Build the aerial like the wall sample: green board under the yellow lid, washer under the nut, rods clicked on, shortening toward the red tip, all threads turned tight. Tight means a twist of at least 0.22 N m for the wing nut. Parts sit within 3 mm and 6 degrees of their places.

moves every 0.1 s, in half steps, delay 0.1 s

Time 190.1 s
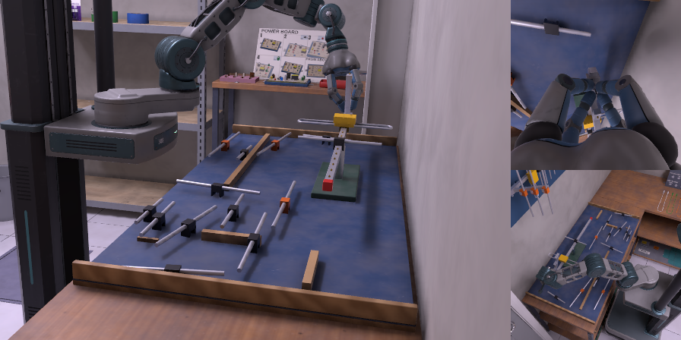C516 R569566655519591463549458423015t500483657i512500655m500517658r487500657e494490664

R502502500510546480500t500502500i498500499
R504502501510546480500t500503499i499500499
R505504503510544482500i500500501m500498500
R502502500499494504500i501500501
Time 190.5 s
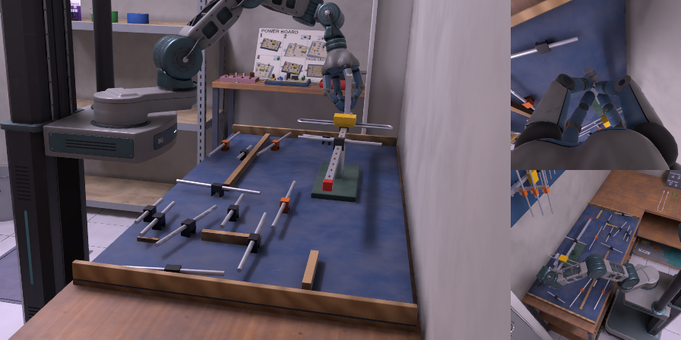C516 R568565655519591462514460410017t500481659i512500655m500518658r484500658e493490665

Rt500505498i501500500
Ri501500500m500497500
R504504501500498500500i501500500
R504504501t500502499
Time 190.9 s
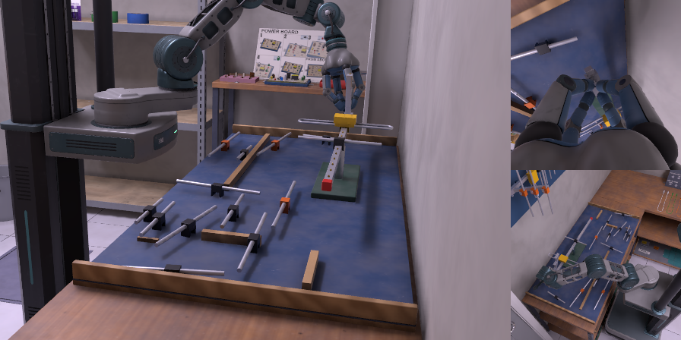C516 R568565655519591462516459410012t500485657i514500657m500516658r484500658e493490665

R504504501500494502500i501500500
R510506502502468513500t500501499i501500500m500499499
R514508501501440525500i502500501
R512510500499440526500
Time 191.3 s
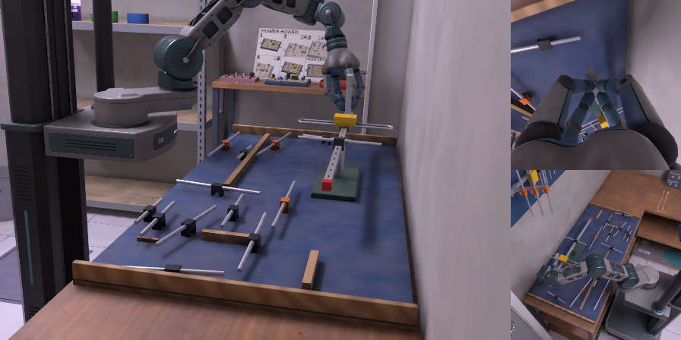C516 R569565655519592465531460413011t500486657i515500657m500515657r484500658e493489664

R508510502498456518500t500504500i497500500m500496500r505500499
R504508503498476510500t500503501i495500500m500501501r506500500
Rt500497501
Ri500500499r505500500
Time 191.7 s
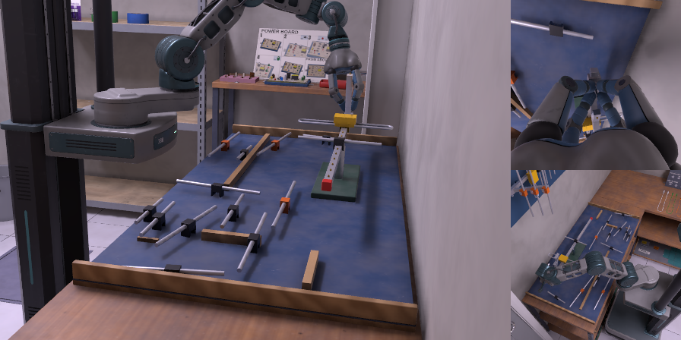C516 R570566655517593468556464426010t500488657i514500658m500517658r488500658e494489661

Ri501500499r506500499
R502502500t500505498i493500496m500492496r507500496
Rt500517491i475500486m500476486r522500485
Rt500526484i462500473m500462473r535500471
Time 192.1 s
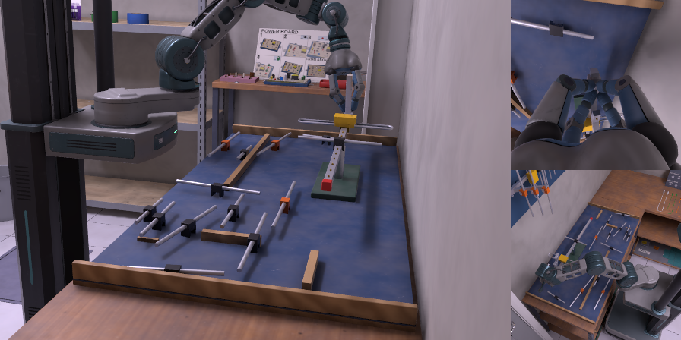C516 R570566655517593468557464426009t500487656i511500656m500515657r492500656e495489661

R502500498500500500500t500528481i460500468m500460468r537500468
R504500499500518500500
R504500499500540498500t500525482m500462469
R504502499504550493500t500524483i461500467m500469475
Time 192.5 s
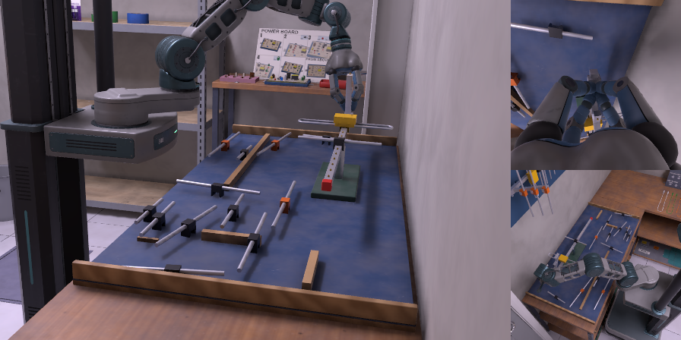C516 R570566656512593466547464419000t500489655i511500657m500509654r493500656e499495664

R502502498505548485500
R500502498504532489500
R501502496503514495500i460499466m501469476r537500467
R501502496502506498500i460499466m500467472
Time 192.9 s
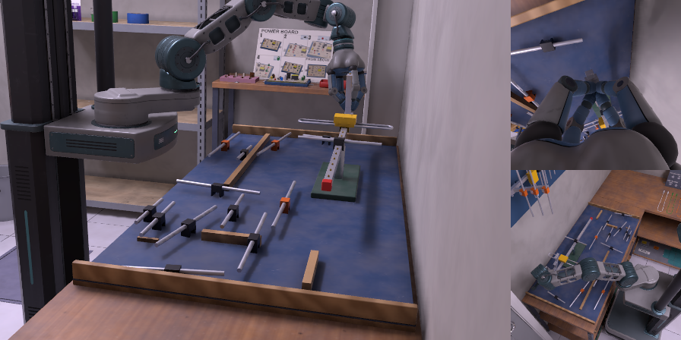C516 R570566656511593465526463411001t500489655i511500657m500509654r492500656e500498666

hold
hold
R500500498500500500500
hold
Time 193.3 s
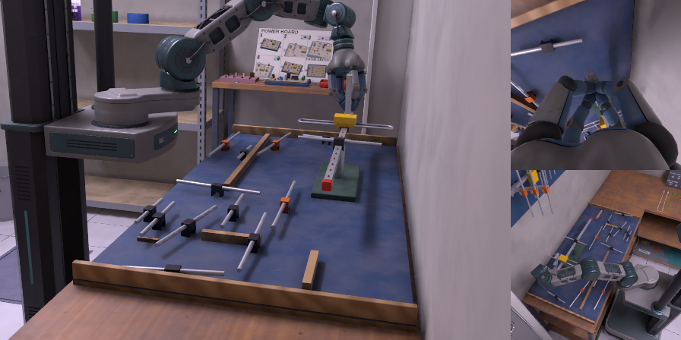C516 R570566656511593465526463411001t500489655i511500657m500509654r492500656e500498666

hold
hold
R500500500500500500500
hold
Rt500524483r537500467
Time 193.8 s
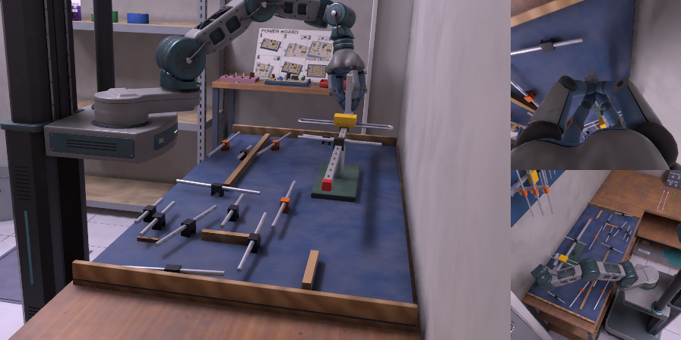C516 R570566656511593464527463411001t500489655i511500657m500509654r492500656e501499666

Rt500523483m500468472r536500467
Ri461500465
R500500498t500511492i478500485m500483487r519500486
R501500496502504498500t500498500i501500500m500503500r498500500
Rt500496500i504500500m500505500r495500501
R498496498502500500500t500494500i506500500m500508501r493500501
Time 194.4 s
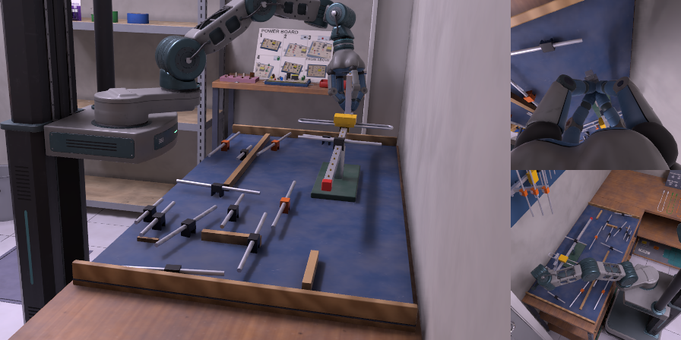C516 R570566656511593465526463411004t500487655i512500657m500510653r490500656e501499666

R498488502500496500500t500495500m500508501r493500501
R495478505499494496500
R494472511496494491500t500500501i504500500m500503501r495500500
R489472512495496487500t500500501m500502502r495500500
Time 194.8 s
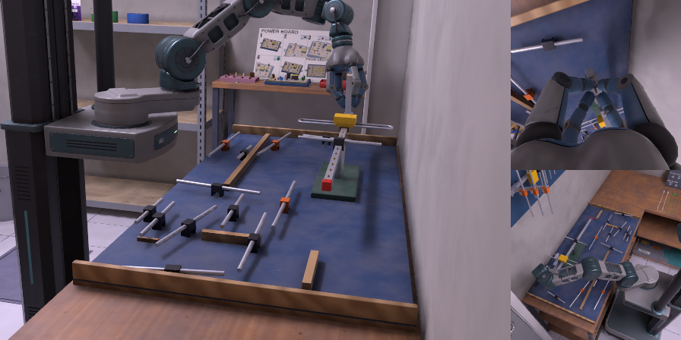C516 R570563657515592464528461412017t500482655i518500657m500518654r483500656e497494666

R492480511496498489500t500499502m500502503r496500501
R495490505m500502502r498500501
Rt500499501m500501502
hold
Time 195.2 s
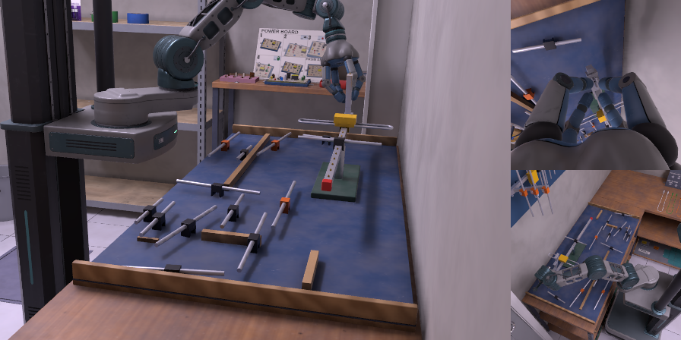C516 R569560658520591463527459413021t500480657i520500657m500520657r479500657e493490666

hold
R497492504t500491500i508500500m500508500r492500500
R493486505t500492500r493500500
R475492503t500494500
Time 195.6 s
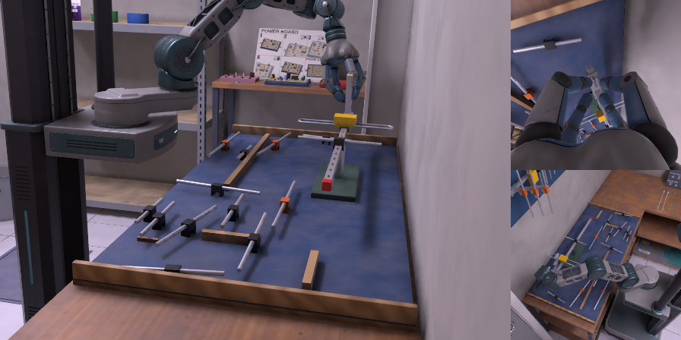C516 R568559659520591463527459413029t500476657i524500657m500524657r476500657e493490667

R454506497500498500500
R429524490504498503500
R409540488509496506500
R401556484518494512500
